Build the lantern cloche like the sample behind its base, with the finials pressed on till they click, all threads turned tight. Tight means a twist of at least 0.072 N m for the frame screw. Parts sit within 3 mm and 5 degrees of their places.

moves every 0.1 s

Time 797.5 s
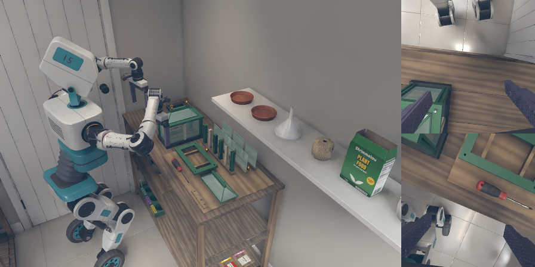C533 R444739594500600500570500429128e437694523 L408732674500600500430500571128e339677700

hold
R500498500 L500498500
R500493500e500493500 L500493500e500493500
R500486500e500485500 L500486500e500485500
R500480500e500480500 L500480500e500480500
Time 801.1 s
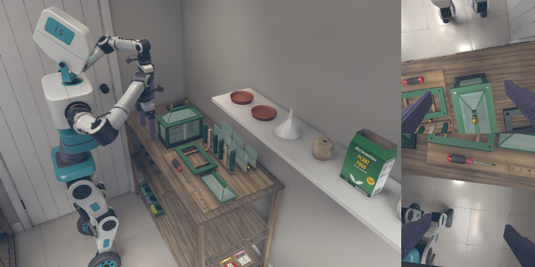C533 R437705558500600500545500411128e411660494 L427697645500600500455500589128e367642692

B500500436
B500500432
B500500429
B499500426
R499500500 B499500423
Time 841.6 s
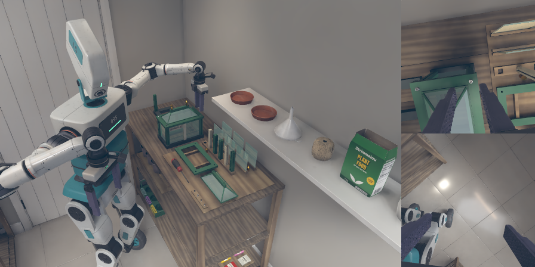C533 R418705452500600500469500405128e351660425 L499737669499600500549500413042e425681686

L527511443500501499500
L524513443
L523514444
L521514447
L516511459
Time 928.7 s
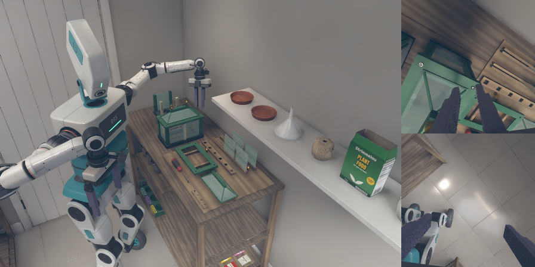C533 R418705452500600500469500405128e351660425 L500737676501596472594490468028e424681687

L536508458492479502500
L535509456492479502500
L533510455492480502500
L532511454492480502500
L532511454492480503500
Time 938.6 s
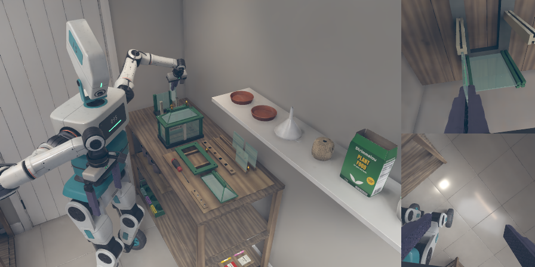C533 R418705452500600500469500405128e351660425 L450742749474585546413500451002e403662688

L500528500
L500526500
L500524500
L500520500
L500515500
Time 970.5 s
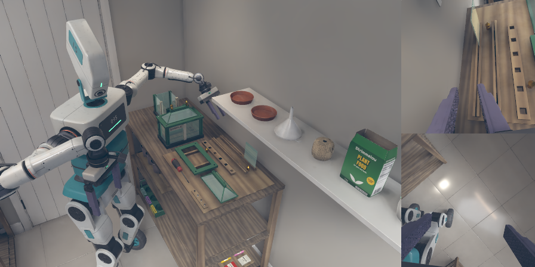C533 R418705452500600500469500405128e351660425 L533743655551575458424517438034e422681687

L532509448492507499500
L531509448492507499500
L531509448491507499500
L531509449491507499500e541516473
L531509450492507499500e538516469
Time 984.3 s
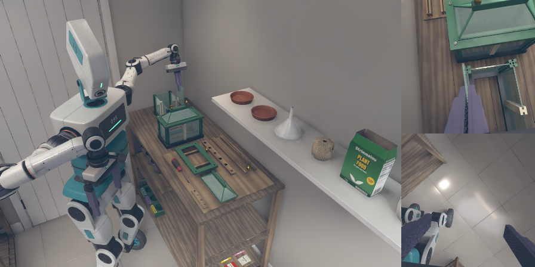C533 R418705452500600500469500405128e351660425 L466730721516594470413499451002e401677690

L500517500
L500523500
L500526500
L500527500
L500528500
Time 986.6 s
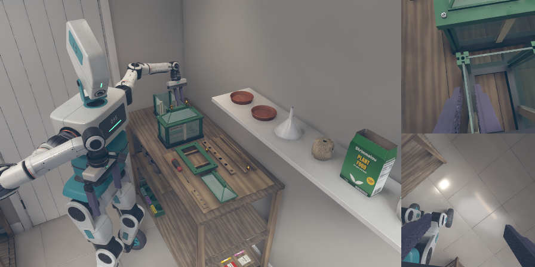C533 R418705452500600500469500405128e351660425 L466758721516594470413500451022e401683690

hold
L499496501
L499491502
L497484505
L497479506500500500529
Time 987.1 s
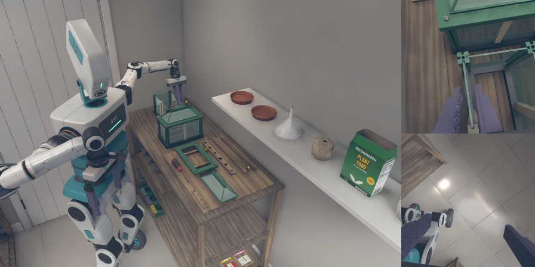C533 R418705452500600500469500405128e351660425 L465753723516594470413500451022e401682690

L497475504
L499473497501500501500
L504471478502500502500e486493500
L510470460503501502500e480493499
L512468452504501502500e481493498
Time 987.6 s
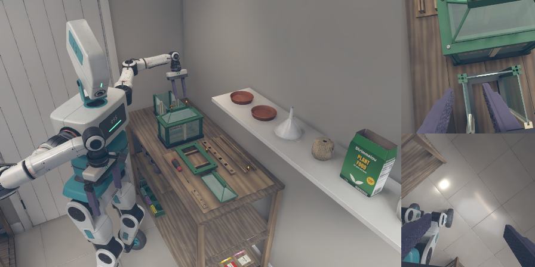C533 R418705452500600500469500405128e351660425 L467737712514596474412500452051e395678690

L512468450504500502500
L512469450503500502500
L512470449503500502500
L512473447503500502500
L512479446503500503500e517500501
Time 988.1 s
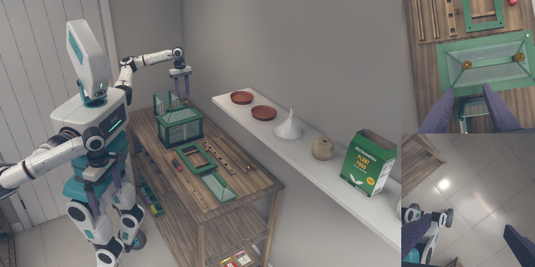C533 R418705452500600500469500405128e351660425 L474721684510598483413500451051e393674690

L511488444503501503500e522502501
L509498442503501502500e523502500
L507510442503500502500e522504500
L505521445502500502500
L504530449502500502500
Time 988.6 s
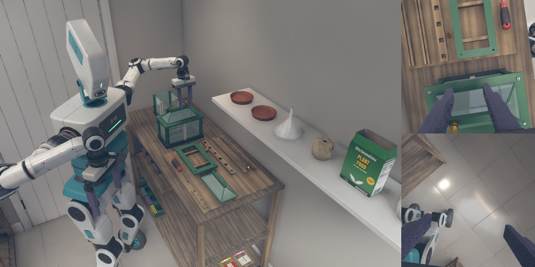C533 R418705452500600500469500405128e351660425 L478726653506599490412500452051e406675690

L502536451502500501500
L501539453502500501500
L500540455502500501500
L501540455502500501500
L501540455501500502500
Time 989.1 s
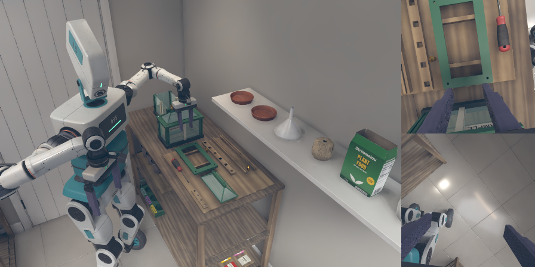C533 R418705452500600500469500405128e351660425 L479747628503600495412500452051e423680687

L500540455502500502500
L500540456502500501500
L501539457502500501500
L501536459502500501500e536524473
L500528468
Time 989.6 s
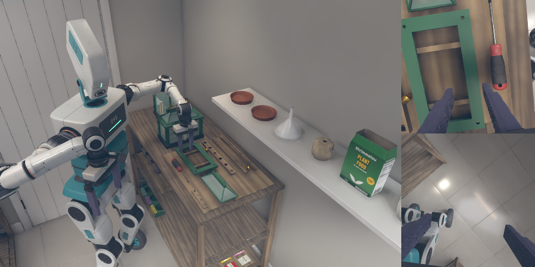C533 R418705452500600500469500405128e351660425 L479768605499600499412499452051e446695674

L501517479
L500509490500500500500
hold
hold
hold
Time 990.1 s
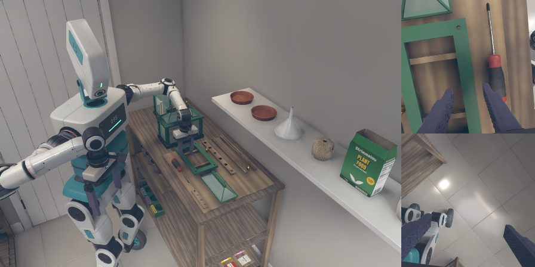C533 R418705452500600500469500405128e351660425 L479772601500600500412499452051e450698670

L500504500
L500510500
L500517500500501499500
L500520500
L500517500
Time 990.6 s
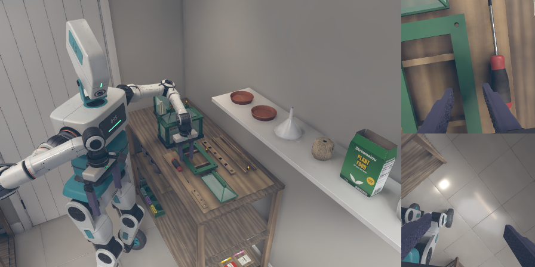C533 R418705452500600500469500405128e351660425 L479779601500600500412500453051e450700669

L500512499500500500460
L500506499500500500460
L500502500500500500460
L500501500500499500460
L500501500500499500473
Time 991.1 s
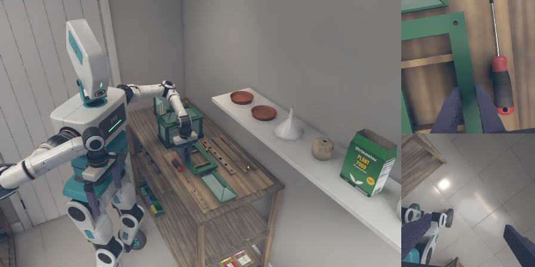C533 R418705452500600500469500405128e351660425 L479782601500600500412500452027e450701669

L500501500500500500500
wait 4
L500496500
L500489501
L500472502
L499456504
L496445511500500499500
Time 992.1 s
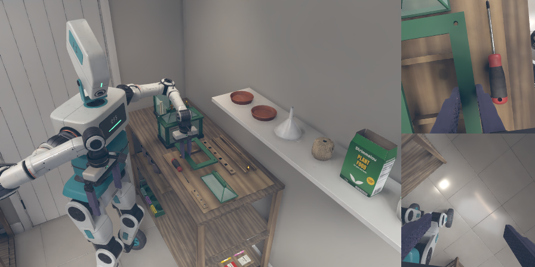C533 R418705452500600500469500405128e351660425 L479771602500600500412500452027e449698671

L492442518499500500500
L490442523498501500500
L489444525
L488444526499501500500
L488445527
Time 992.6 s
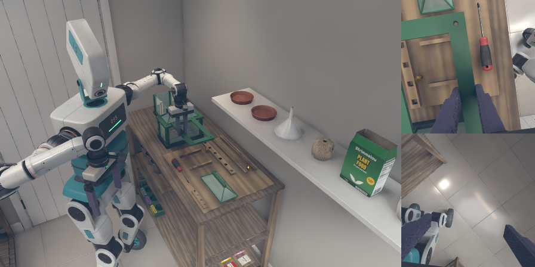C533 R418705452500600500469500405128e351660425 L473739613500600496411498454027e437685681

L487447530499500500500
L486451535499500500500
L483458542
L481466547500501499500e455494515
L480476552e445494513
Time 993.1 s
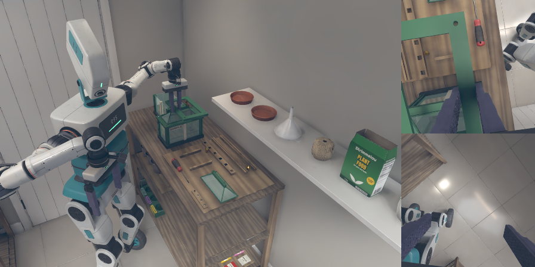C533 R418705452500600500469500405128e351660425 L464715634501600494411498455027e418679688

L478486556500500499500e434487508
L477496558501500499500e424477501
L478502558502500498500e426469491
L479504558503500498500e435469484
L479506558503500498500e449487485
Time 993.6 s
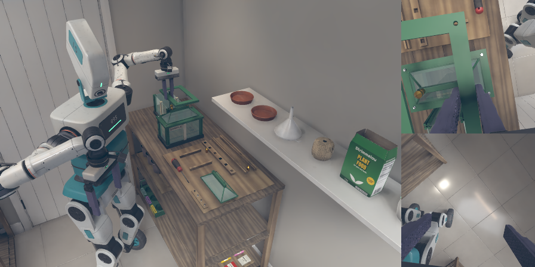C533 R418705452500600500469500405128e351660425 L452713665503600494411500455027e380667686

L479508558502499498500e462502488
L479511558502499498500
L479515557
L481521555503499500500
L483528552
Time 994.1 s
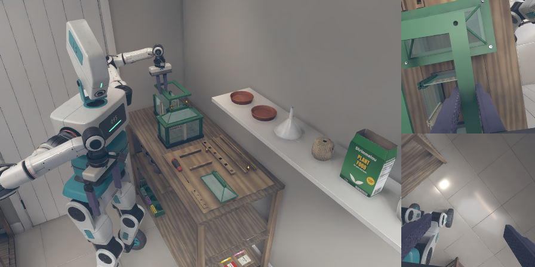C533 R418705452500600500469500405128e351660425 L440721696505600496411503454027e365669681

L485533549503499501500
L487538544503498502500e502512503
L489540538502498503500e506513505
L493533527502499502500
L497522517502499501500
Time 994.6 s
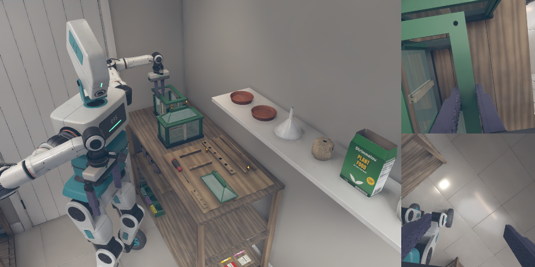C533 R418705452500600500469500405128e351660425 L432741718500600499413500452027e366675682

L500511507
hold
hold
hold
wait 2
L501498500
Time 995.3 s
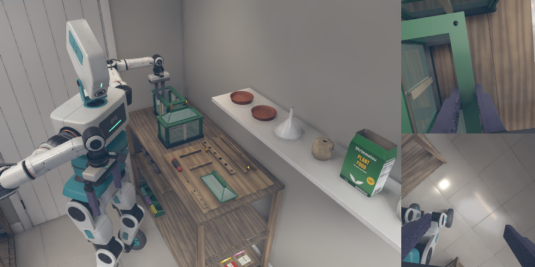C533 R418705452500600500469500405128e351660425 L432744720500600500413500451027e367676683

L502498500501500499500
hold
hold
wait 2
L499500500
L499502500
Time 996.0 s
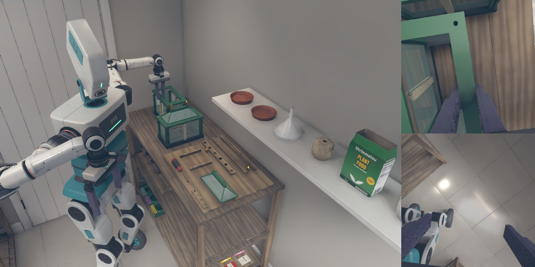C533 R418705452500600500469500405128e351660425 L432744720500600500413500451027e367675683

L500503500
L500504500
L500504500
L500504500
L500504500
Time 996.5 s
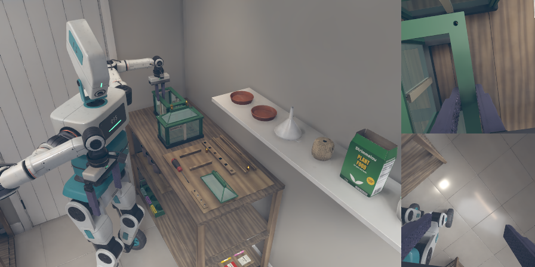C533 R418705452500600500469500405128e351660425 L432747720500600500413500451027e367676683

L500504500
L499504500
L499504500
L500504500
L500504500
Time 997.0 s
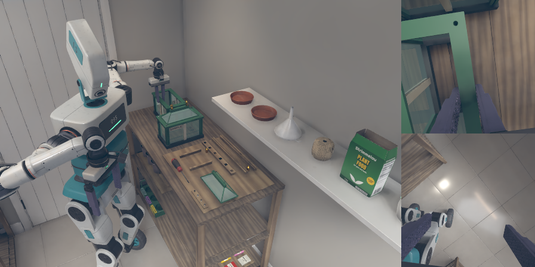C533 R418705452500600500469500405128e351660425 L432750720500600500413500451027e367677683

L500504500
L500503500
L500502500
hold
L500500500
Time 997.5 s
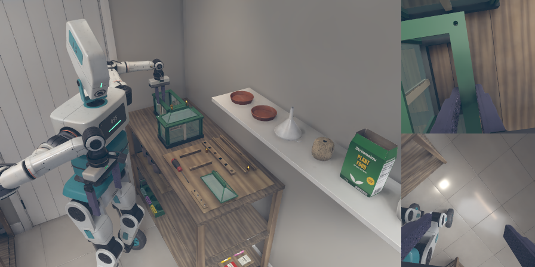C533 R418705452500600500469500405128e351660425 L432751720500600500413500451027e367677683

hold
hold
L500500500500500500516
L500499500
hold
hold
L500500500
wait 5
L499500501
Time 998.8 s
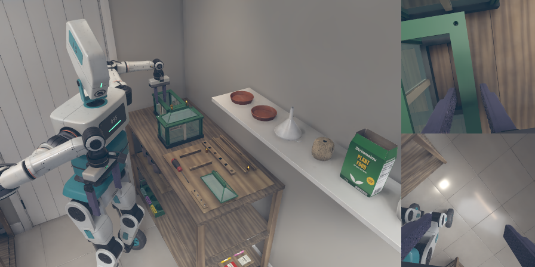C533 R418705452500600500469500405128e351660425 L432751720500600500413500451043e367677683

hold
hold
hold
L500496500
L500490500e500500500
L500483499e500499500
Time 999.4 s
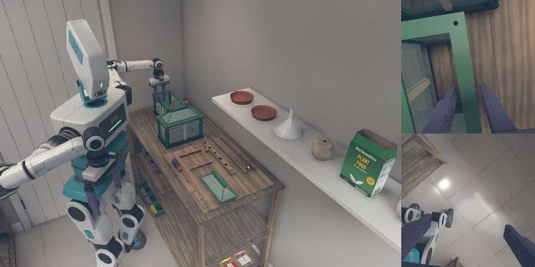C533 R418705452500600500469500405128e351660425 L432749720500600500413500451043e367677683

L501477496499502500477
L506474479495507499500
L511474459491512498500
L514474448490515498500
L515474445488516498500e504501502
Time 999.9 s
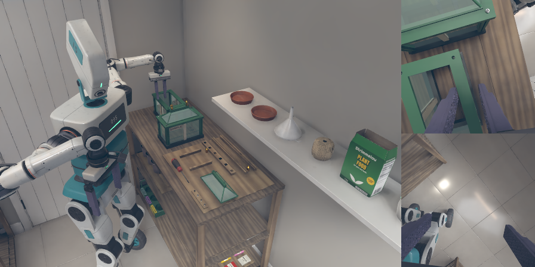C533 R418705452500600500469500405128e351660425 L436735705502599490406498466026e366674682

L515475444487517498500e507505504
L515475444487517497500e510505505
L515476443488517497500e513498505
L514477443488517498500e516491505
L515481442489517498500e519493506
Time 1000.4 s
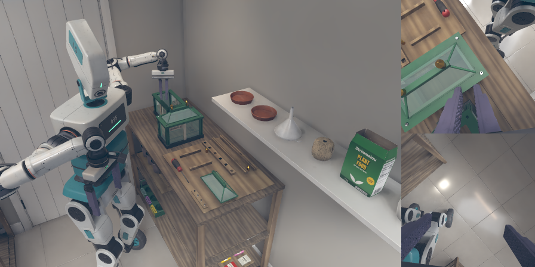C533 R418705452500600500469500405128e351660425 L444722675500595469400499498020e372673685

L516487441491518497500
L517494440494518497500
L518500441496517497500
L518509442498516497500
L519516444500515496500
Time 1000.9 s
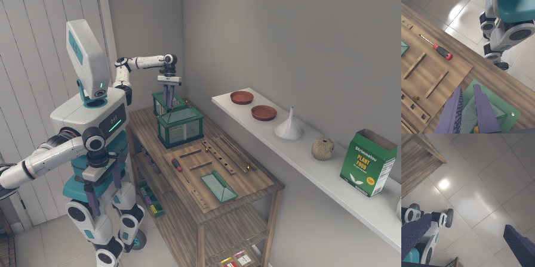C533 R418705452500600500469500405128e351660425 L454720643492592462405505530020e388674689

L519522446503515495500
L519526448505515495500
L520529449505514495500
L520530450505513494500
L519530450505513494500
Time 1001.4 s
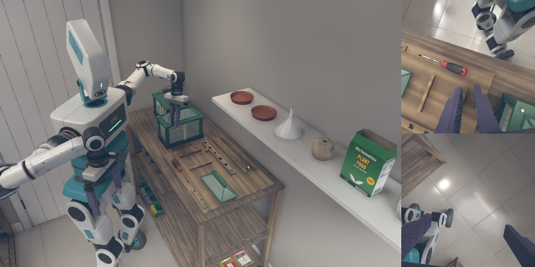C533 R418705452500600500469500405128e351660425 L464734615491596473417508556020e420679688

L520529449505514495500
L520529449505514495500e565523465
L520530450505514494500e557522460
L520529450505514494500e552523453
L520530449505514495500e547522447
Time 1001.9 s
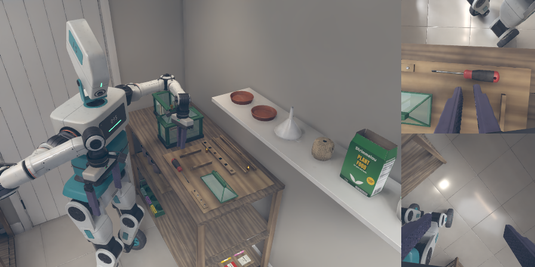C533 R418705452500600500469500405128e351660425 L474750587493599485436507577020e454693667

L520530450505514495500
L520529450505514494500
L520529450504514494500
L521529450504515495500
L521529451504515495500
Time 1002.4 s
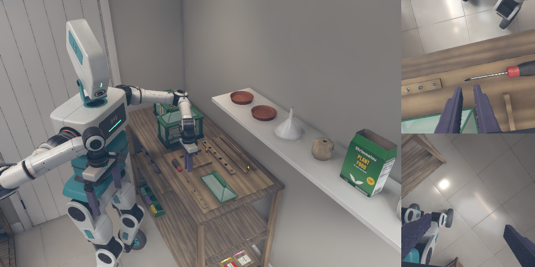C533 R418705452500600500469500405128e351660425 L485766560498600496460503592020e471702636

L520527453504513495500
L515521464503510496500
L511514477502507496500
L507507489
L503503497500501499500
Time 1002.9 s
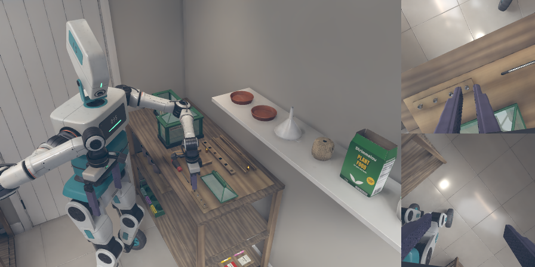C533 R418705452500600500469500405128e351660425 L492775543504600501476499597020e474705615

hold
hold
L500503500
L500507500
L500512500499500500500
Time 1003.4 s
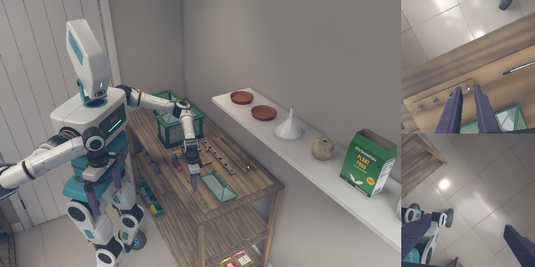C533 R418705452500600500469500405128e351660425 L492777543504600501476500597020e474706615

L501514500
L501511500
L500508500500500500480
L500505500
hold
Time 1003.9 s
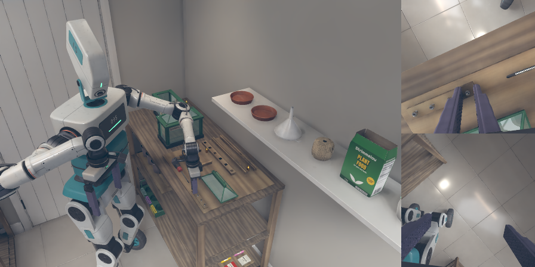C533 R418705452500600500469500405128e351660425 L492783543504600501476500597020e473708615

hold
L500500500
hold
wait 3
L500496500
L500490501
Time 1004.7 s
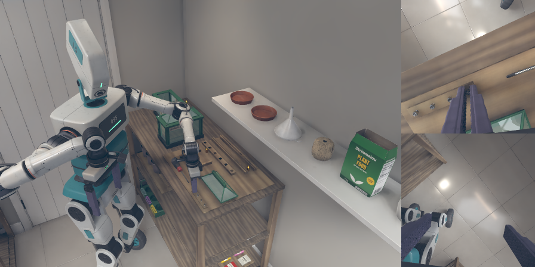C533 R418705452500600500469500405128e351660425 L492781543504600500476501597008e473708615

L499481505
L497475512500498500500
L493471529500496501500
L490469546501495501500
L488468553501494501500
